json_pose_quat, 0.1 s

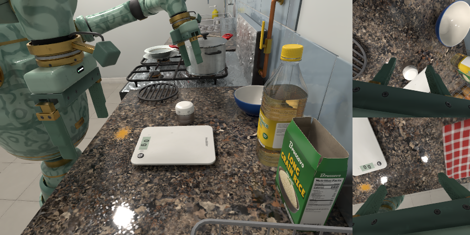R 441 -354 1103, 0 0 -100, 0 -100 0, 110. L 597 92 1079, 27 -21 -94, 61 -72 34, 64. Camera 655 -641 1299, -16 84 -51, 99 13 -9
{"right": {"position": [0.441, -0.354, 1.103], "rotation": [0.000, 1.000, 0.000, 0.000], "gripper": 0.110}, "left": {"position": [0.597, 0.092, 1.079], "rotation": [0.149, 0.923, 0.343, 0.090], "gripper": 0.064}}

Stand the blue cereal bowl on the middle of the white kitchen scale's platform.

{"right": {"position": [0.440, -0.354, 1.103]}, "left": {"position": [0.637, 0.090, 1.062], "rotation": [0.183, 0.888, 0.405, 0.113], "gripper": 0.058}}
